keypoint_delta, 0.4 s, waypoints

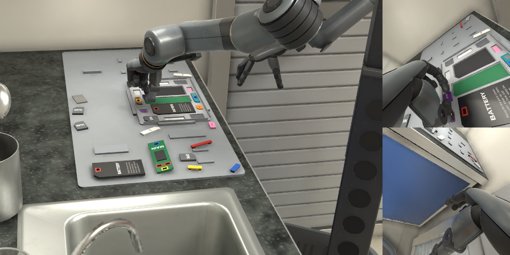R 244 779 1733, 0 100 0, -99 0 16, 96, tips 17 -13 122, 29 106 123, 6 107 125, -18 107 121. L -80 694 1427, -6 100 5, 45 7 -89, 5, tips 17 -29 108, 25 -57 109, 6 -44 63, -14 -42 56. Camera 1546, 2 48 88, 100 -5 0

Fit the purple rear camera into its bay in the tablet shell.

R500500500t500500500i500500500m500500500r500500500 L494513467496499506503500499t501495498i500505497m500500500r500500500
